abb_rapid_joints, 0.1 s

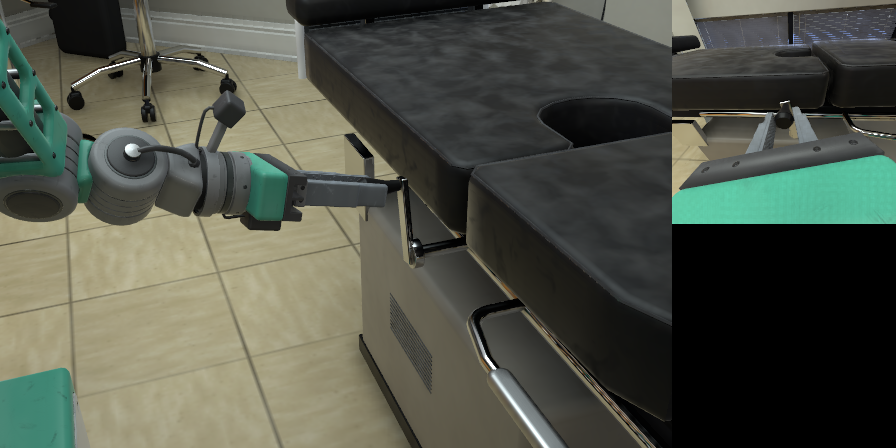R joints -77 47 35 66 67 -6 44, 489 466 510, 96 7 -28, 12 -98 17, 31. Torso joints 158. Camera 237 -252 896, 25 84 -49, 95 -31 -4
MoveAbsJ [-76.7,47.1,35.2,65.7,67.1,-5.6,44.3], vmax, fine, tool0;
g_MoveTo 30.8;
Set_torso [157.7];

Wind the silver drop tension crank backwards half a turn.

MoveAbsJ [-76.1,42.8,39.7,68.7,67.9,-6.2,62.5], vmax, fine, tool0;
g_MoveTo 26.8;
